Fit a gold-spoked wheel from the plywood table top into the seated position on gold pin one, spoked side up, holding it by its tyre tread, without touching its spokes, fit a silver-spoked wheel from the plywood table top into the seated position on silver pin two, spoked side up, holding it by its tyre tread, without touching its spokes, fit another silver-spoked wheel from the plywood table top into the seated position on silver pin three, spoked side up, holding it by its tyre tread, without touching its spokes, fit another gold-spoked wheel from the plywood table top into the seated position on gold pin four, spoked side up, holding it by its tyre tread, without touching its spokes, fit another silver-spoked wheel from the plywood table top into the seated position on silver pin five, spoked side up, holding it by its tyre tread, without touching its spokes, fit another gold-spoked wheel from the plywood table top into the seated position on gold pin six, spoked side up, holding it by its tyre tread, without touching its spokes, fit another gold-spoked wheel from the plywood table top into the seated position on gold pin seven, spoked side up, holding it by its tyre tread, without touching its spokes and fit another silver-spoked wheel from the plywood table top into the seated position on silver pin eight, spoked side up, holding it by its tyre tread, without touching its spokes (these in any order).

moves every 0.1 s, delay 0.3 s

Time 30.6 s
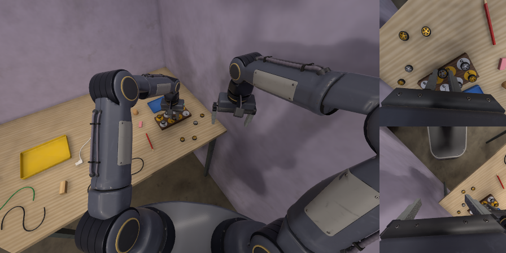C553 R537619345500600500401500511110e568535277 L478669397500600504401500511025e452567331

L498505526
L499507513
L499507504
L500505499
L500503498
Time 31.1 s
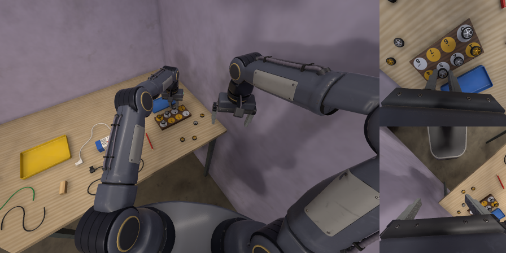C553 R537619345500600500401500511110e568535277 L477671416500600504401500511025e457588340

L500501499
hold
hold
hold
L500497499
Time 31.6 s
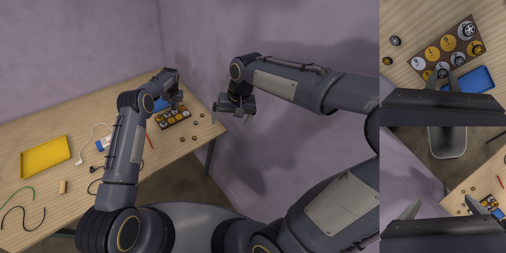C553 R537619345500600500401500511110e568535277 L477674417500600505401500511025e457591341

L500495499500499500500
L500494499500493499500
L500496498499487499500
L500497498498484499500
L500497499497483498500
L500496499497481498500
L499497499497480498500
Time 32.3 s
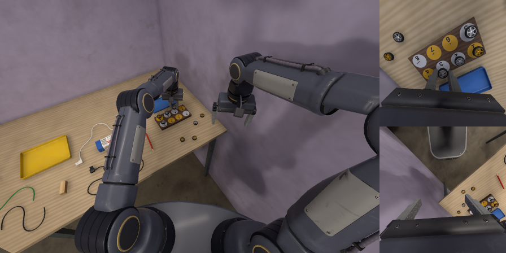C553 R537619345500600500401500511110e568535277 L477672417501600504400501502025e457590341

L500497498498481498500
L499499498498481499500
L500500499498480499500
L500502499497480498500
L500502499497481498500
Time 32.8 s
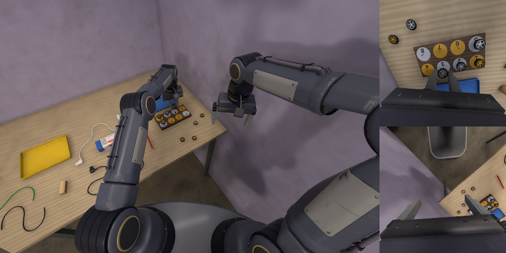C553 R537619345500600500401500511110e568535277 L477671417503600500405503468025e458594342

L500502498497482498500
L500502498498483499500
L499501499498483499500
L499501498498484499500
L499501498498485499500
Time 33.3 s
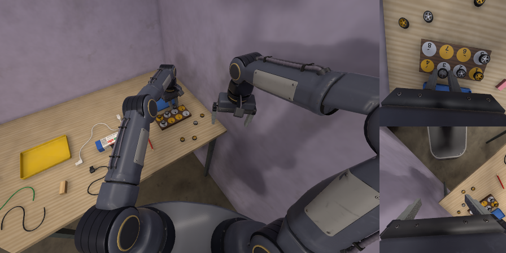C553 R537619345500600500401500511110e568535277 L477672417507600496422503438025e459598343

L500502498499491499500
L500503499
hold
L500500498
hold
